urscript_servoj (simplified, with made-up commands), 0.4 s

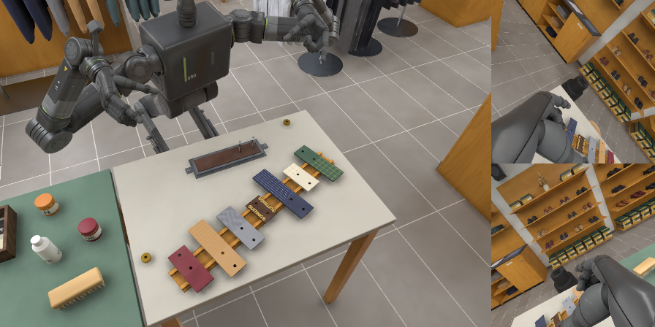R joints 29 73 44 141 78 -89 110, 382 -322 349, 67 62 -41, 69 -72 4, 81, tips 15 -12 123, 17 105 124, 5 63 113, -12 72 118, -26 83 109. L joints 93 49 -30 126 74 -91 133, 469 136 372, 37 -87 -32, -81 -47 34, 72, tips 15 12 123, 15 -105 124, 7 -43 75, -10 -40 66, -22 -39 60. Torso joints 176. Base. Camera 1026 -527 872, -50 40 -76, 63 78 0
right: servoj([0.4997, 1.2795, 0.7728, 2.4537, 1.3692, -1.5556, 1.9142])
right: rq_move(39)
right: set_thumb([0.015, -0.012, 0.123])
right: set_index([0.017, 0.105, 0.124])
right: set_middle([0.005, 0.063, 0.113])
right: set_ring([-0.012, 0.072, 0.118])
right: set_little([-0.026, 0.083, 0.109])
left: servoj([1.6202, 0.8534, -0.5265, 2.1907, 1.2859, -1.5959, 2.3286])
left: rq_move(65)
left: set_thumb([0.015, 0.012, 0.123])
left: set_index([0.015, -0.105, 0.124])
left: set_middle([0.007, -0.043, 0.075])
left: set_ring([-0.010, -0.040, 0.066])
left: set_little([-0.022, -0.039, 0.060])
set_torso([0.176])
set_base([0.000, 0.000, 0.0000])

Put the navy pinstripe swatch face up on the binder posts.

right: rq_move(64)
right: set_index([0.015, 0.106, 0.124])
right: set_middle([0.006, 0.044, 0.075])
right: set_ring([-0.010, 0.039, 0.070])
right: set_little([-0.022, 0.039, 0.061])
left: set_index([0.015, -0.106, 0.124])
left: set_little([-0.021, -0.038, 0.060])
